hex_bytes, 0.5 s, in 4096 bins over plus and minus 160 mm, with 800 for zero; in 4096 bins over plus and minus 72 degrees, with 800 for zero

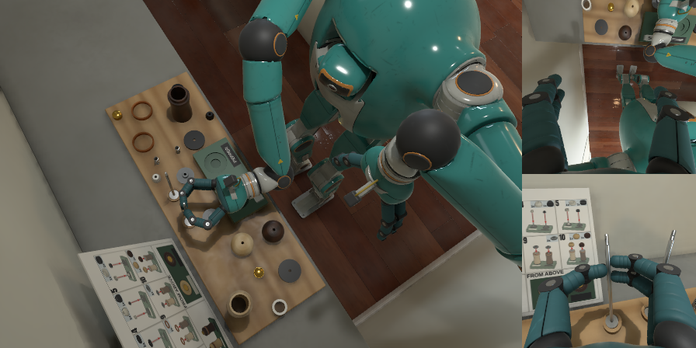R -97 873 227, -92 0 -38, -38 0 92, 2, tips 0 -11 129, 12 9 130, -12 9 130. L 236 652 204, 0 100 1, -54 -1 84, 126, tips 0 75 145, 12 -74 147, -12 -74 147. Base. Camera 1010, 8 94 34, 100 -9 0

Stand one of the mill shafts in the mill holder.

9B67CF71A8618017B1FFA800800800800800800800800800800800800800800800000800800800800800800800800800800800800
